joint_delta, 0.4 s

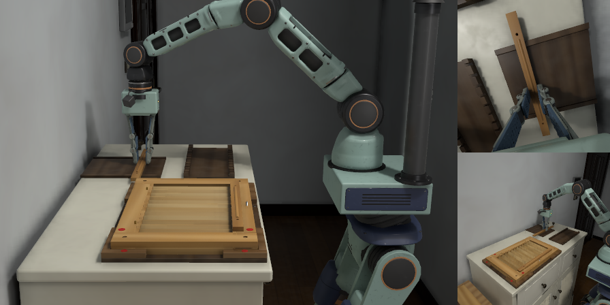R joints 1 40 -14 77 10 64 -107, 604 -105 23, 0 0 -100, 100 0 0, 20. Torso joints 409. Base. Camera 389 1626 480, -1 -97 -25, -100 1 1

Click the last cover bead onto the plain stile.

R498483500487494528506489 B500500500
